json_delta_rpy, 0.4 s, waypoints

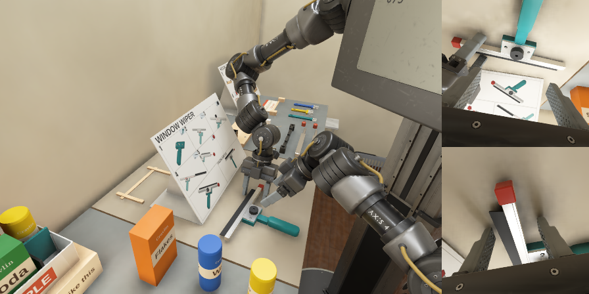R 287 -234 17, 19 16 -97, -66 75 0, 60. L 297 -122 124, 37 -42 -83, 75 66 0, 92. Base. Camera 630 346 594, -30 -81 -51, -94 34 2

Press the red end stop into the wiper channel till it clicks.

{"right": {"position": {"x": -5.4, "y": 3.9, "z": 0.4}, "rotation": {"roll": 0.4, "pitch": -0.3, "yaw": 0.0}}, "left": {"position": {"x": -0.2, "y": -0.1, "z": -0.1}, "rotation": {"roll": 0.0, "pitch": 0.0, "yaw": 0.1}}}
